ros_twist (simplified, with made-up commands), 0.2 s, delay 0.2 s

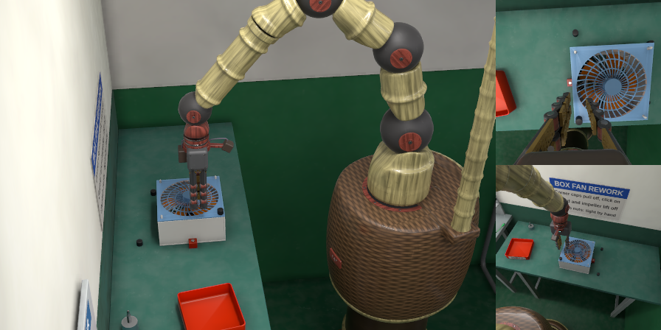R 510 -215 149, 1 0 -100, -27 -96 0, 29. Base. Camera 962 1227 1344, -31 -75 -59, -92 38 0

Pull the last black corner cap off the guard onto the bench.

twist: {linear: {x: -0.064, y: 0.014, z: -0.039}, angular: {x: 0.00, y: 0.00, z: 0.00}}
gripper: {position: 0.029}
cmd_vel: {linear: {x: 0.000, y: 0.000}, angular: {z: 0.00}}
